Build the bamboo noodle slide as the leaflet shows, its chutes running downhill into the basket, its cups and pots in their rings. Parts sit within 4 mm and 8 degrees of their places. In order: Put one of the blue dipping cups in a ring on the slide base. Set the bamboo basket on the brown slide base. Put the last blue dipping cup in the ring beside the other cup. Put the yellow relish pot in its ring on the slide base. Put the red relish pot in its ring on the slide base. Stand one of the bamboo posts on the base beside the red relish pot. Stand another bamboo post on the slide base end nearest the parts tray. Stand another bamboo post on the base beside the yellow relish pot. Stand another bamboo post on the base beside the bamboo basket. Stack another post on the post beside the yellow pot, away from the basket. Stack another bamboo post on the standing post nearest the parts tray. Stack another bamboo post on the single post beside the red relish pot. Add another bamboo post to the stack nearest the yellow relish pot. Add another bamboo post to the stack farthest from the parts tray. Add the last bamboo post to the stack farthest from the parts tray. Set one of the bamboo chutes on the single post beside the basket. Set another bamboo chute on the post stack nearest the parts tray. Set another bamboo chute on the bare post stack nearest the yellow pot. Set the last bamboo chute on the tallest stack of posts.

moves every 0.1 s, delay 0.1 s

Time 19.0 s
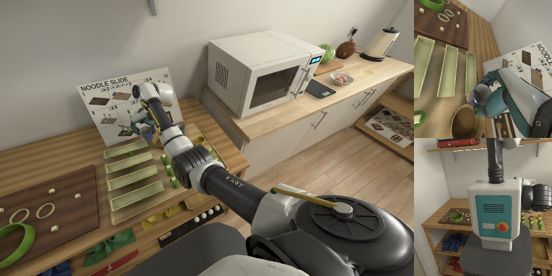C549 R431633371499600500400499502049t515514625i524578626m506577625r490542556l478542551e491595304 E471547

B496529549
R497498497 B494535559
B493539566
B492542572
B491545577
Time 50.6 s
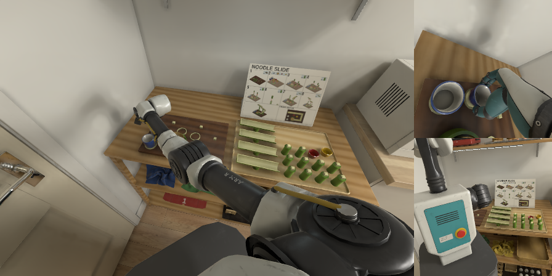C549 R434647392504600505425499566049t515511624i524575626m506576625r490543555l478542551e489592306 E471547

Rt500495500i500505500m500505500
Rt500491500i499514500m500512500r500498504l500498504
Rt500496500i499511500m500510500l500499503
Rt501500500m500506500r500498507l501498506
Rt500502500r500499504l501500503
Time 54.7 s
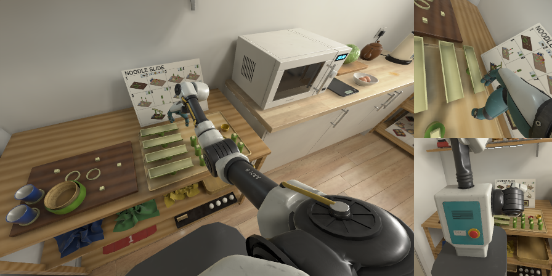C549 R466641396500600500407500536068t515505624i523589626m506588625r490541566l479539560e512599314 E471547

B500480437
B500483444
B500486453
B500489463
B500492473
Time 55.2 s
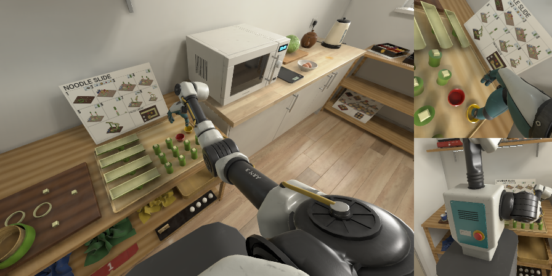C549 R466641396500600500407500536068t515505624i523589626m506588625r490541566l479539560e511599314 E471547

B500496485
hold
hold
hold
hold
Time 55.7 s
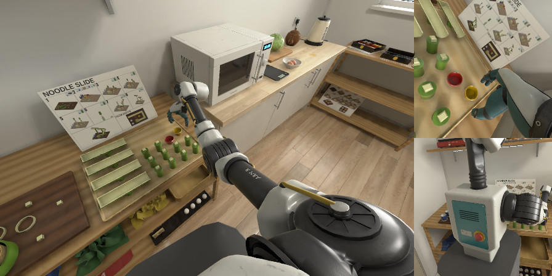C549 R466641396500600500407500536068t515505624i523589626m506588625r490541566l479539560e511599314 E471547

hold
hold
hold
hold
R497499498t500505500i500496500m500495500
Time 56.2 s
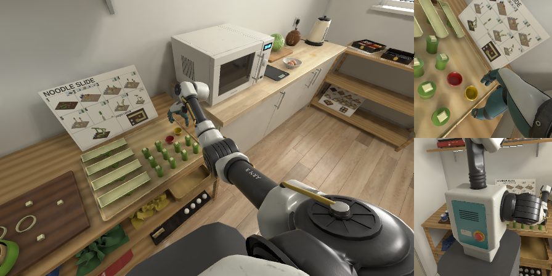C549 R466641397500600500407500536068t515505624i523589626m506588625r490541566l479539560e511599314 E471547

R494502498
R492509498i500496500m500495500
R492517498t500504500i500496500m500495500
R493525498t500504500i500496500m500495500
R494528499t500504500i500496500m500495500
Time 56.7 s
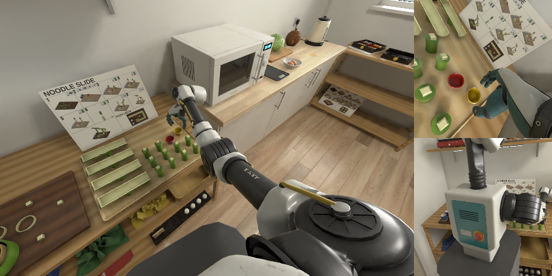C549 R463646396500600500407500536056t515511624i523583626m506581626r490541566l479539560e510598314 E471547

R496525499t500504500i500496500m500495500
R498517498t500504500i500495500m500494500
R499509498t500504500i500495500m500494500
Rt500504500i500495500m500494500
Rt499500500i500494500m500499500
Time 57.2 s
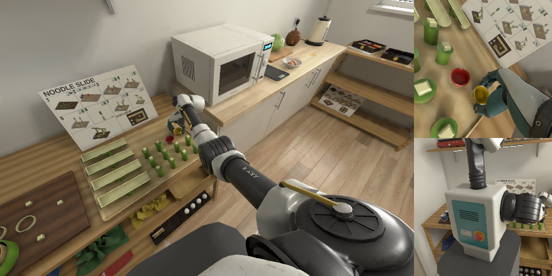C549 R462656396500600500407500536044t515516625i523576626m506574626r490541566l479539560e508596315 E471547

Rt500499500i500494500
Rt500502499i500499499m500498499
Rt501508499i500499499m500496499r500500499l500500499
Rt501509499i500499499m500496499r500500497l501500497
R500497498i500497500m500496499
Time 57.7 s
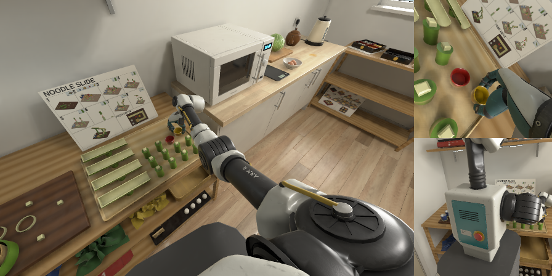C549 R462656396500600500407500536041t515517624i524573625m506572625r490541565l478539559e508596315 E471547

R500492498t501508499i500496500m500495499r500500497l501501497
R499486496t501509499r500500497l501500497
R497479492500498500500l501500498
R493476485500495500500t500509499i499496499r500500497l500500498
R487473473500491500500l500500498
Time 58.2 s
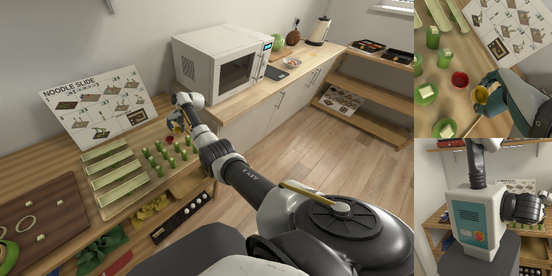C549 R462652395500600500406500535040t516517624i524573626m506571626r490540561l479539555e509598313 E471547

R481475460500488500500
R477475453500486500500r500501498l500501498
R477476452499486500500
R480479457499487500500
R482483463499489500500r499501498l500501499
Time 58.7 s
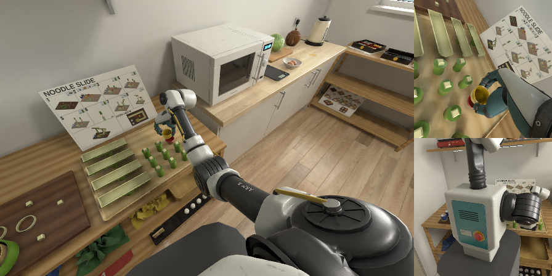C549 R452639375500600501401500514040t515517624i523573625m506571626r490541558l479540552e505607304 E471547

R486489471500491500500
R489494478500493500500
R494497487
hold
hold
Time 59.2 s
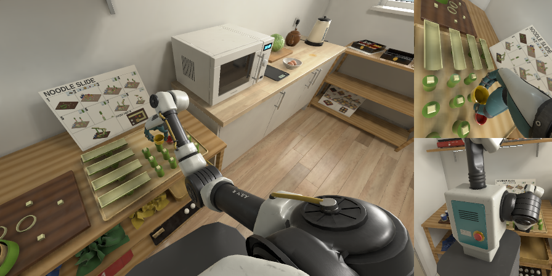C549 R447636365500600501400500503040t515517624i523573625m506571626r490542556l478541551e500610297 E471547

R500499499
hold
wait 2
B500505504
B499515510
B498526518
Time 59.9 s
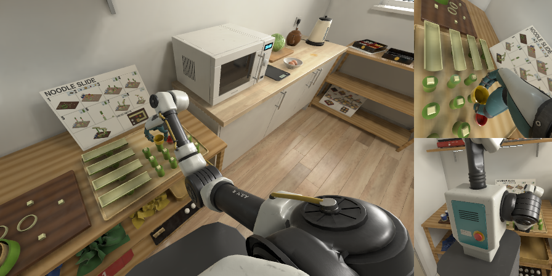C549 R446636364499600500400499503040t515517624i523573625m506571626r490542556l478541551e499610297 E471547

B497536525
B496545531
B495553536
B494559541
B493563544
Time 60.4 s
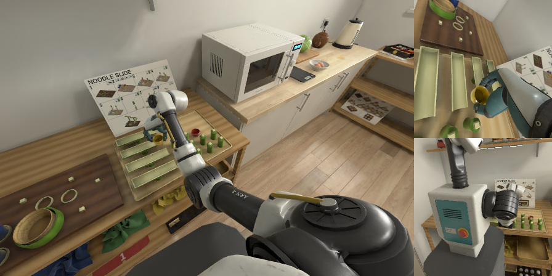C549 R446636364500600500400500503040t515517624i523573625m506571626r490542556l478541551e498610296 E471547

B493565546
B493564545
B493562544
B493559541
B495553537
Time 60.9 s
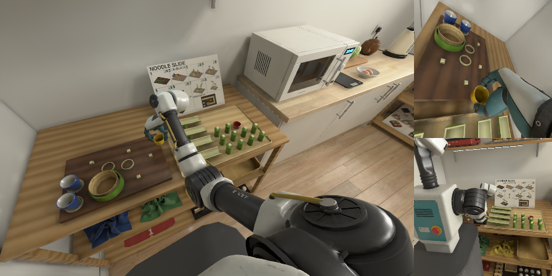C549 R447636364500600500400500503040t515517624i523573625m506571626r490542556l478541551e504610299 E471547

B496546532
B497537527
B497528520
B498518512
hold
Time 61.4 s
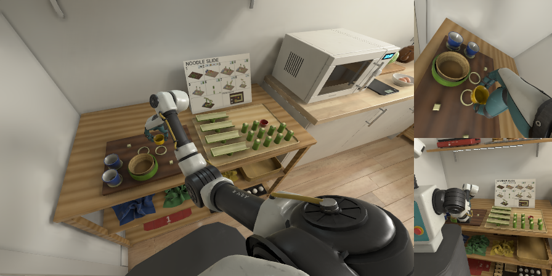C549 R447636365500600500400500503040t515517624i523573625m506571626r490542556l478541551e502610298 E471547

hold
hold
hold
hold
hold
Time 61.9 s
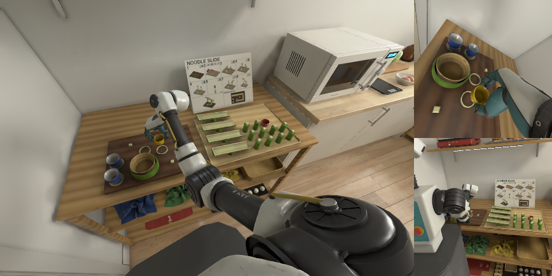C549 R447636365499600500400499503040t515517624i523573625m506571626r490542556l478541551e499610297 E471547

hold
hold
Rt501509499m500494498r500501500l500501500
hold
hold
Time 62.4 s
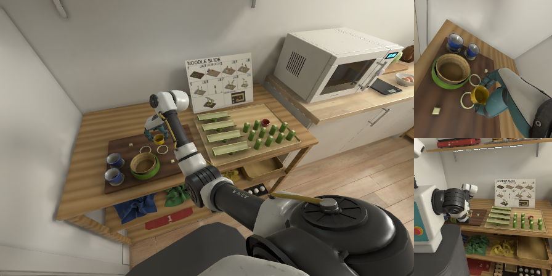C549 R447636365500600500400500503040t515517624i523572625m506571625r490542556l478542551e500610297 E471547

R499504499502500500500
R499510499503500500500
R500514498504500500500
R501515498504500500500
R500516499504500501500
